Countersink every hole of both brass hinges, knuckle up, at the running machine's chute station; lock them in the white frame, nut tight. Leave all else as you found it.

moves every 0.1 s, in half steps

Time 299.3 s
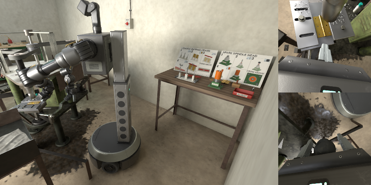C527 R331678561492599489583501445081e334577622 L277664535439576521532500595000e327581462

hold
hold
hold
hold
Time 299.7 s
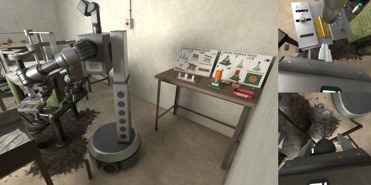C527 R331678561492599489583501445081e334577622 L277663535439577521532500595000e327580461

hold
hold
hold
hold
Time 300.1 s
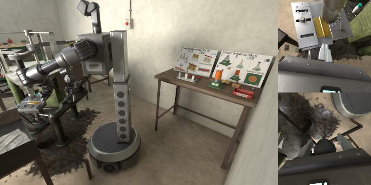C527 R331678561492599489583501445081e334577622 L277663535439577521532500595000e327580461

hold
hold
hold
hold
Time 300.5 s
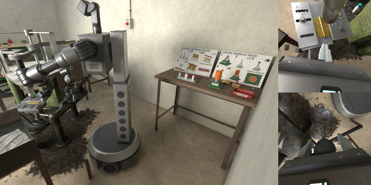C527 R331678561492599489583501445081e334577622 L277663535439577521532500595000e327580462

hold
hold
R501512508
R504526516
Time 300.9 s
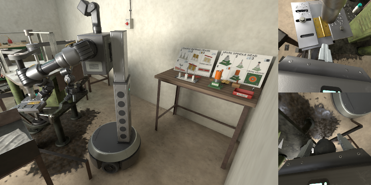C527 R331678561492599489583501444081e334577622 L277663535439577521532500595000e327580462

R504542524
R507560531
R507574533e522538516
R507578531
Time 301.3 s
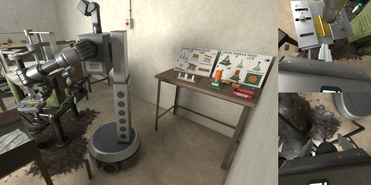C527 R332687566492599489583500444081e337583625 L278662535439576521532500595000e327580461

R504574526
R504570520
R504564516
R503556512
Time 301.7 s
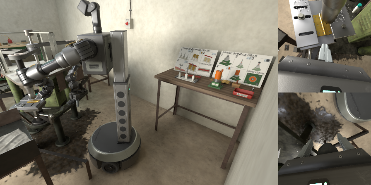C527 R332700570492599489583500445081e341590625 L278662535439576521532500595000e327580462

R501540506
R500528504
R500522502
R500522502
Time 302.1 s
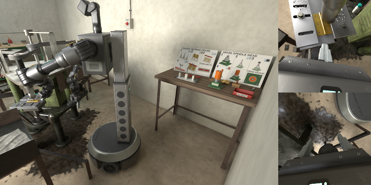C527 R332704570492599488583500445081e343593625 L278662535439576521532500595000e327580462

R500522502
R500520502
R500520502
R500524502
